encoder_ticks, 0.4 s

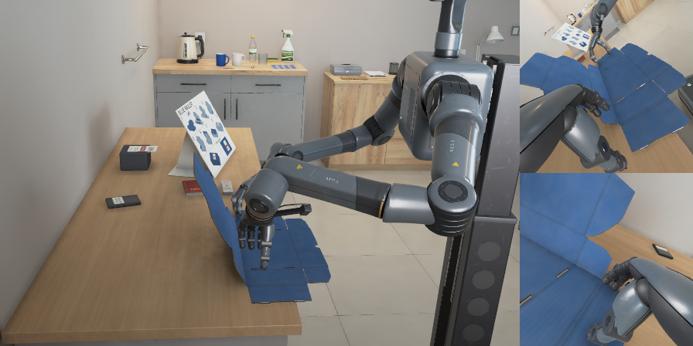R joints 11 39 -34 98 46 -40 17, 555 -151 822, -4 33 -94, 94 33 8, 72, tips 17 2 123, 28 90 125, 6 91 124, -17 92 120. L joints 4 60 -7 105 91 -74 -58, 482 335 930, 1 0 -100, -30 95 -1, 78, tips 17 0 124, 28 -93 125, 6 -94 125, -17 -94 121. Torso joints 736. Base. Camera 384 1426 1519, 9 -94 -34, -99 -10 3
2174,2494,1659,3158,2575,1596,2238,72,17,2,123,28,90,125,6,91,124,-17,92,120,2096,2728,1971,3248,3083,1205,1392,78,17,0,124,28,-93,125,6,-94,125,-17,-94,121,736,0,0,2048

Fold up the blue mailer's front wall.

2182,2488,1649,3128,2601,1596,2226,71,17,4,124,27,90,125,6,90,124,-17,92,121,2065,2702,1908,3374,2991,1262,1511,78,17,1,123,28,-94,125,6,-94,125,-17,-94,121,735,0,0,2048
